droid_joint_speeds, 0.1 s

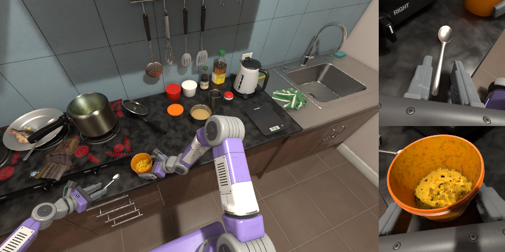R joints 6 59 5 114 126 35 -11, 505 25 844, 48 71 -52, 83 -56 0, 86. L joints 79 69 61 105 -34 29 102, 472 239 842, 43 -70 -57, -85 -53 0, 30. Torso joints 228. Camera 41 -27 1663, 60 -23 -77, -36 -93 0

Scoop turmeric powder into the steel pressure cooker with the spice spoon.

[0.00, 0.01, 0.00, -0.01, 0.00, -0.01, 0.01, 0.18, -0.01, 0.02, -0.01, -0.03, 0.00, 0.01, -0.01, 0.68, 0.000]
